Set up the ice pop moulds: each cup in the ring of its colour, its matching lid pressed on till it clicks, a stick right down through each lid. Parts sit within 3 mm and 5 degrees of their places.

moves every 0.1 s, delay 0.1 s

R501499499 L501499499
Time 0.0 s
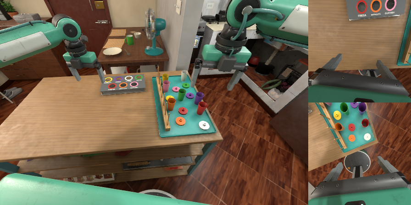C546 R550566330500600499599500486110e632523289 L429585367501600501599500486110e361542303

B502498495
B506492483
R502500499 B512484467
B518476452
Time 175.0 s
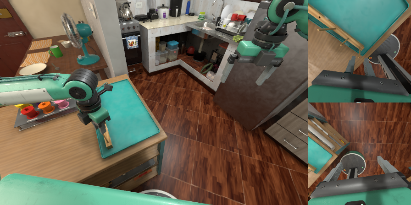C546 R578565337500600499599500486110e645529275 L448608314495600493581500442027e359556302

hold
hold
hold
L499500499
L498500499
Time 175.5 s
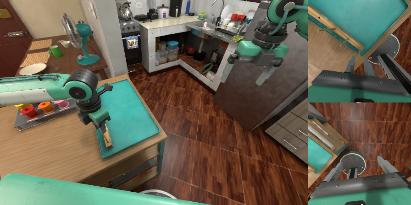C546 R578566337500600499599500486110e645529276 L448608314495600493581500442027e359556302

hold
hold
hold
L500508498
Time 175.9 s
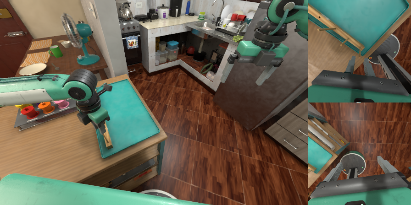C546 R578566337500600499599500486110e645529276 L447608314495600493581500442027e359556301

L500517498
L500521498
L500519499
L500511499
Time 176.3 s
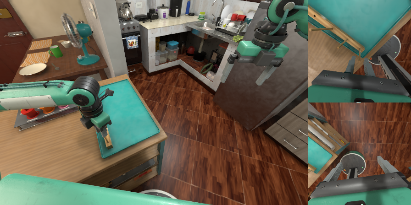C546 R578566337500600499599500486110e645529276 L448615314495600493581500442027e359558301

L500503499
hold
L500499498500500501473
hold
hold
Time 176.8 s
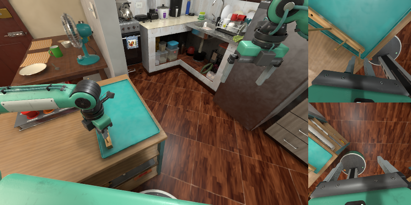C546 R578566337500600499599500486110e645529276 L448617314495600493581500442026e359560301

hold
hold
hold
L500487499
L500473500
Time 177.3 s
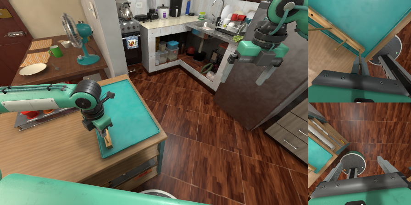C546 R578566337500600499599500486110e645529276 L448616314494600493581500442005e359559302

L497458501
L491451502e495480493
L477454506e485483479
L463462511500500500500e479490467
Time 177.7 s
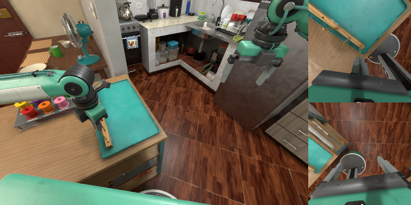C546 R578566337500600499599500486110e645529275 L446602314495600493581501442005e358554300

L453472515
L449479516
L447485517
L447488517500500500500
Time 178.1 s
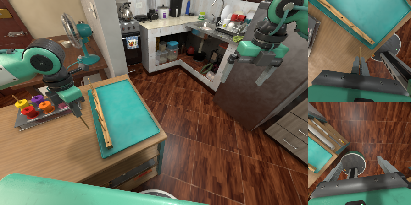C546 R578566337500600499599500486110e645530276 L425588322495600493581500442005e347553280

L447490518
L447492518500500501500
L446493518
L446493518500500501500
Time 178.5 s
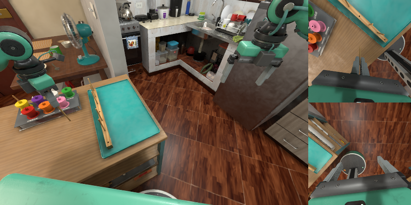C546 R578566337500600499599500486110e645530276 L403584330496600493581500442005e343554268

L446492518
L447493518
L447493518
L447493518
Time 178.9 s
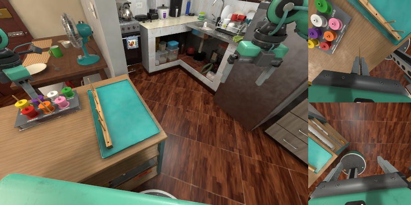C546 R578566337500600499599500486110e645530276 L380581338496600493581499442005e342555263

L447493518
L447493518
L447492518500500501500
L448493519
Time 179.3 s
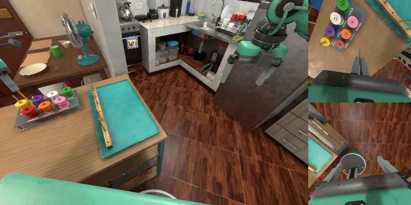C546 R578566337500600499599500486110e645530276 L358578346496600493581499442005e342555265

L448496519
Re499500501 L451500517501500501500e504495516
L465510512
L481518506
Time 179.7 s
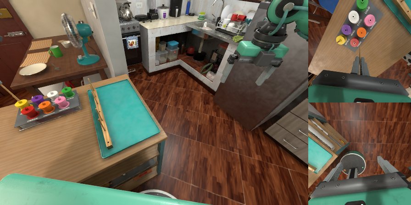C546 R578566337500600499599500486110e645529275 L336577354496600493582499442005e343554270

L493515502
L499505500
hold
hold
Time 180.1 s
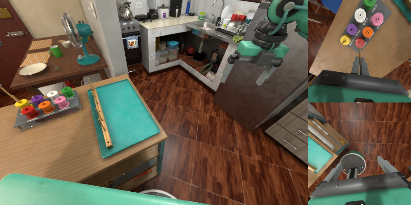C546 R578565337500600499599500486110e645529275 L333582355495600493582500442005e343554269

hold
hold
L502498499
hold
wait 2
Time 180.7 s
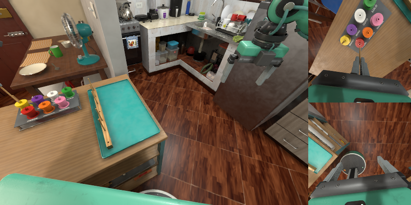C546 R578566337500600499599500486110e645529275 L334582355495600493582500442005e343554269

L501509500
L500519500
L500523499
L500521499
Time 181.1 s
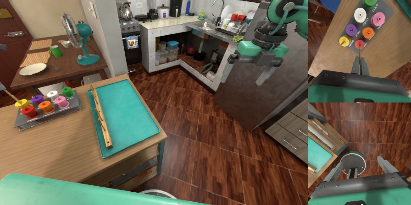C546 R578566337500600499599500486110e645529275 L334589356495600493582500442005e343555268

L500517499
L500512498
L501506498
hold
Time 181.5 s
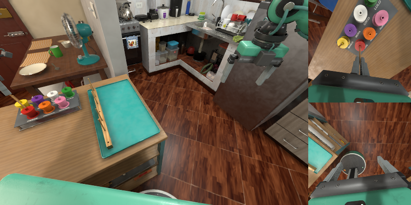C546 R578565337500600499599500486110e645529275 L333595355495600493581500442005e343556267

hold
hold
L500515500
L500531500
L500540499
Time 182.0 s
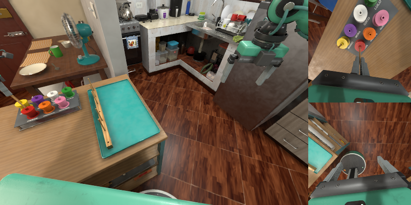C546 R578566337500600499599500486110e645529276 L333600356495600493581500442005e342556267

L500536499
L501526499
L501515499
L501507499
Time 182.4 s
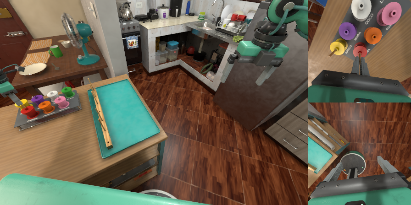C546 R578565337500600499599500486110e645529275 L333613356495600493581500442005e342558266

L501504499500500500519
hold
hold
hold
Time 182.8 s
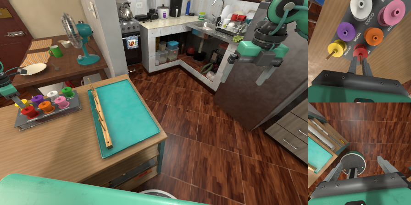C546 R578566337500600499599500486110e645529275 L333616356495600493581500442024e342558266

hold
hold
L501487499
L502474499
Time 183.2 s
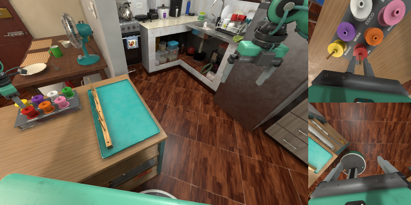C546 R578565337500600499599500486110e645529275 L333615356495600493581500442024e342558266

L509462501
L518457503
L533464508501500500500
L544476511
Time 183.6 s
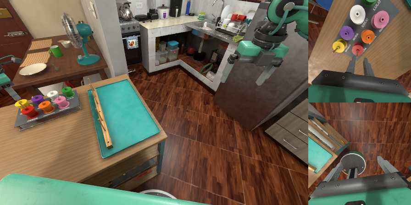C546 R578565337500600499599500486110e645529276 L338600357495600494582500442024e343557267

Re499499501 L551487513501500499500e505495517
L553493514
L554496513502500499500
L555500513
